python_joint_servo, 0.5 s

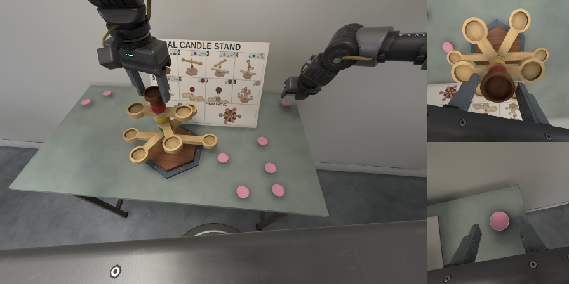R joints 107 43 -122 96 -54 -16 -31, 654 -362 809, 49 -7 -87, -14 -99 0, 55. L joints 132 17 -108 109 -72 37 157, 460 122 1002, 0 0 -100, 40 92 0, 59. Torso joints 584. Base. Head -4 55. Camera 122 -5 1269, 57 -3 -82, -6 -100 0
right.servo_j([1.865, 0.745, -2.122, 1.673, -0.938, -0.272, -0.537])
right.gripper.move(0.055)
left.servo_j([2.310, 0.301, -1.889, 1.901, -1.261, 0.638, 2.744])
left.gripper.move(0.059)
torso.move(0.584)
base.move(0.000, 0.000, 0.000)
head.move(-0.061, 0.967)

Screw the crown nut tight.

left.servo_j([2.309, 0.302, -1.888, 1.902, -1.262, 0.638, 2.746])
left.gripper.move(0.049)
head.move(-0.058, 0.966)
